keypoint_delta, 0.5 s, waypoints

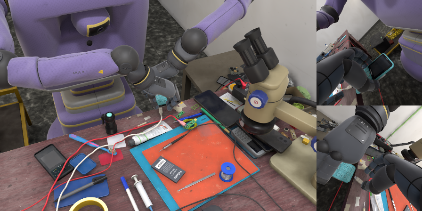R 15 616 636, -1 100 1, 99 0 11, 22, tips 16 21 106, 26 59 107, 7 59 107. L -6 642 727, -6 100 -1, 95 6 29, 47, tips 17 -10 105, 26 -72 106, 7 -72 106. Camera 1413, 0 70 72, 100 0 0

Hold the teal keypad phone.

R498504500505500500496500499t500500500i500500500m500500500 L499499499487499495515501503t500482498i500514498m500508499
